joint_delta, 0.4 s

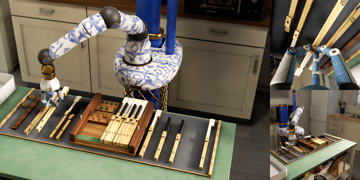R joints 5 53 -46 88 43 57 28, 494 -292 75, -1 0 -100, -1 -100 0, 6, tips 0 -16 146, 6 7 144, -5 7 143. Torso joints 519. Base. Camera 1909 507 1197, -80 -23 -55, -27 96 1

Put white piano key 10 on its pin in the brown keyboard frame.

R496492495500494508504506t500524486i480485483m520484483 B500500500
